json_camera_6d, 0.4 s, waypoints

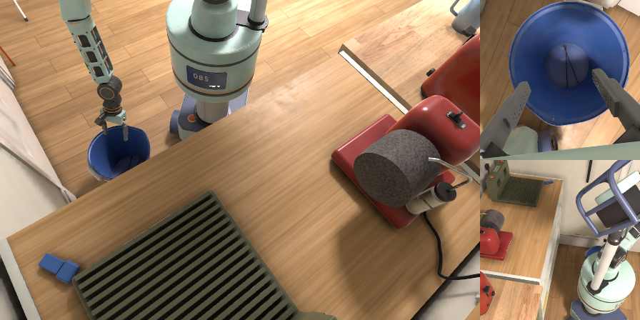R -532 -107 1250, -20 70 68, -96 -29 2, 80. Camera 1516, 10 -43 -90
{"arm": {"position": [-0.532, -0.107, 1.250], "rotation": [-0.215, 0.650, -0.729, -0.956, -0.291, 0.022], "gripper": 0.080}}

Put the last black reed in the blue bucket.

{"arm": {"position": [-0.541, -0.115, 1.193], "rotation": [-0.182, 0.527, -0.830, -0.957, -0.289, 0.026], "gripper": 0.080}}
